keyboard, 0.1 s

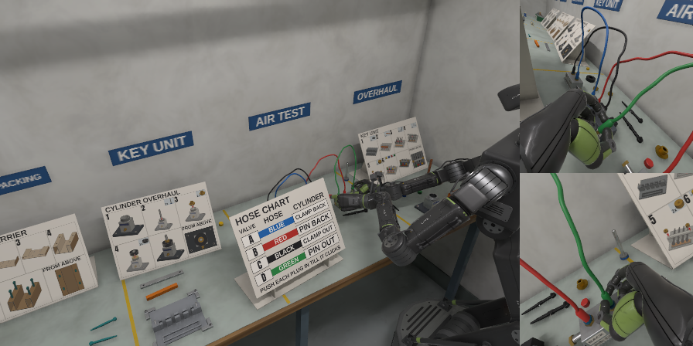R 406 990 1401, -86 49 18, 21 1 98, 0, tips 19 36 106, 19 58 107, 6 45 63, -10 44 55, -22 42 51. L 313 933 1276, -25 50 83, 97 11 23, 1, tips 18 -35 106, 20 -57 107, 7 -45 62, -10 -44 56, -22 -42 51. Base. Camera 1055, -2 52 85, 100 5 0

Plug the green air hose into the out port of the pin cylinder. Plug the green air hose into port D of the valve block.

R> x1 thumb 1 0 -1 index 0 1 1 L> x1
